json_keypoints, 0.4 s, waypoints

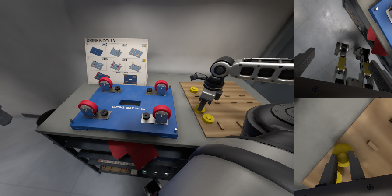R 238 -460 899, 0 0 -100, 35 -94 0, 22. L 359 179 1106, 0 0 -100, 0 -100 0, 110. Base. Head -34 42. Camera 109 -47 1260, 62 -42 -67, -56 -83 0
{"right": {"points": [237.8, -460.0, 1018.7, 230.7, -439.9, 898.7, 245.8, -479.6, 898.7]}, "left": {"points": [358.6, 179.0, 1226.4, 358.6, 113.9, 1106.4, 358.6, 243.9, 1106.4]}, "base": [0.0, 0.0, 0.000], "head": [-0.593, 0.731]}

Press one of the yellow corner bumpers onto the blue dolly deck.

{"right": {"points": [256.3, -460.6, 1057.6, 253.1, -450.9, 937.6, 260.3, -469.9, 937.6]}, "left": {"points": [358.6, 179.1, 1226.2, 358.6, 114.0, 1106.2, 358.6, 244.0, 1106.2]}}
